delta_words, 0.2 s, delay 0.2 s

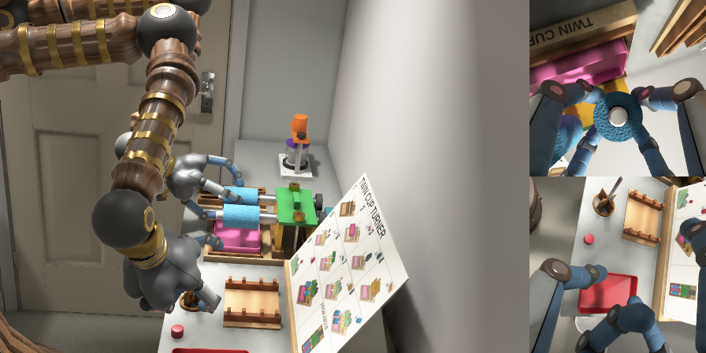R -75 652 852, 28 82 51, 88 0 -48, 45, tips 0 -32 179, 109 0 179, 0 32 179, 26 0 113. L -19 724 1370, 85 48 20, -38 33 86, 54, tips 0 36 177, 36 0 177, 0 -37 178, -38 0 177. Base. Camera 826, 4 43 90, 100 -9 0

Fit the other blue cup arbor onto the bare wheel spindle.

R right 0 open 1t500500500i500500500m500500500r500500500 L right 11 away 1 close 15t500480491i471503486m495534481r534495481 B500500500
